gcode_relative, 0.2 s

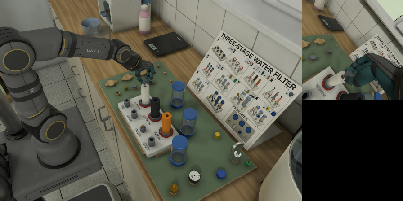R 443 88 180, 0 1 -100, 98 18 0, 15, tips 13 25 104, 18 53 106, 3 52 105. Base. Camera 133 -571 822, 32 61 -72, 89 -46 -1

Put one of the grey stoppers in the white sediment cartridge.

G91 G1 X0.2 Y0.1 Z-1.3 A0.0 B0.0 C0.0 S0.5
